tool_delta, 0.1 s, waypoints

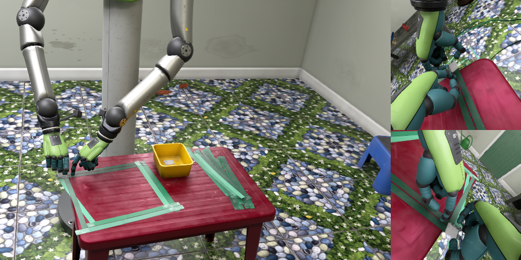R -367 900 1295, 0 100 1, 51 1 -86, 20, tips 17 23 106, 17 71 107, 6 44 75, -10 40 66, -21 39 60. L -266 901 1318, 11 99 6, 87 -12 49, 0, tips 33 -78 94, 29 -112 120, 5 -41 64, -10 -38 59, -22 -37 55. Camera 1397, 5 47 88, 99 -11 0

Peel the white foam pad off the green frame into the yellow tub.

R500499500500500500501t500500500i500500500m500499499r500500500l500500500 L507503504498500501500t500500500i502504501m500501501r500501501l500500500
